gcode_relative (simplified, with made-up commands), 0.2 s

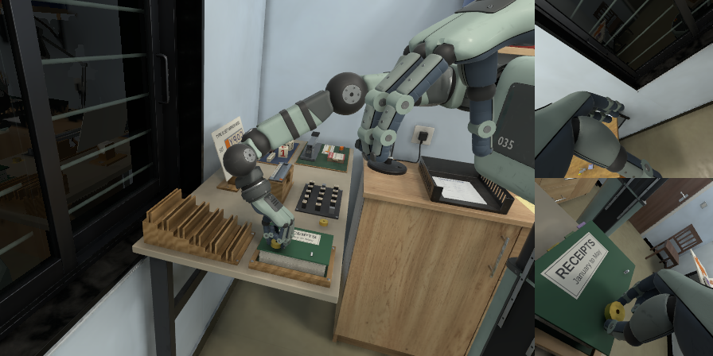R 511 -141 886, 0 0 -100, -82 57 0, 9, tips 11 24 104, 13 55 105, 5 37 60, -8 34 53. L 493 242 1244, 0 0 -100, -100 0 0, 81, tips 13 10 103, 18 -89 104, 3 -89 105, -11 -90 102. Base. Camera 661 472 1315, -17 -90 -40, -98 15 8

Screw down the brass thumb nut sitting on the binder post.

T1 G91 G1 X-0.7 Y0.2 Z0.8 A-0.1 B0.1 C-24.3 S0.0
T1 M100 (thumb) 0.0 1.6 -0.6
T1 M100 (index) 0.4 -1.3 -1.2
T1 M100 (middle) 0.0 0.0 -1.4
T1 M100 (ring) 0.0 0.0 -1.4
T2 G91 G1 X0.0 Y-0.4 Z0.1
